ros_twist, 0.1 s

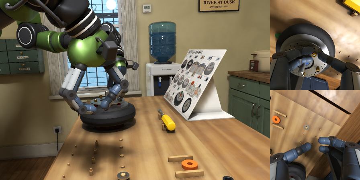R 444 -382 169, 0 0 -100, -85 -52 0, 16, tips 0 -17 130, 12 16 131, -12 16 131. L 485 -26 108, -1 1 -100, 34 -94 -1, 11, tips 0 15 130, 12 -13 131, -12 -13 131. Base. Camera 486 -800 284, 7 98 -18, 100 -8 -4

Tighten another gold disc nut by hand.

right_twist: {linear: {x: 0.000, y: 0.000, z: 0.000}, angular: {x: 0.00, y: 0.00, z: 0.00}}
right_gripper: {position: 0.016}
right_thumb: {thumb_x: 0.000, thumb_y: 0.000, thumb_z: 0.000}
right_index: {index_x: 0.000, index_y: 0.000, index_z: 0.000}
right_middle: {middle_x: 0.000, middle_y: 0.000, middle_z: 0.000}
left_twist: {linear: {x: 0.004, y: -0.004, z: 0.004}, angular: {x: 0.02, y: 0.03, z: 0.05}}
left_gripper: {position: 0.010}
left_thumb: {thumb_x: 0.000, thumb_y: 0.000, thumb_z: 0.000}
left_index: {index_x: 0.000, index_y: 0.000, index_z: 0.000}
left_middle: {middle_x: 0.000, middle_y: 0.000, middle_z: 0.000}
cmd_vel: {linear: {x: 0.000, y: 0.000}, angular: {z: 0.00}}
